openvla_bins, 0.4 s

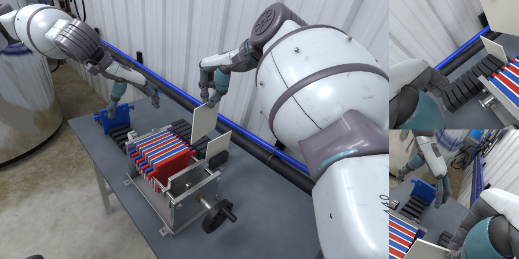R 42 -83 602, -16 73 66, -61 -60 52, 0, tips 21 49 153, 25 67 155, 9 55 78. L -202 -69 718, -7 80 60, -83 29 -47, 119, tips 21 20 148, 30 -135 150, 6 -136 151. Base. Camera 605, 9 -80 -59

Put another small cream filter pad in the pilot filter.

105 152 93 133 116 121 0 128 128 128 128 128 128 128 128 128 80 92 172 128 126 128 255 128 128 128 128 128 128 128 128 128 128 128 128
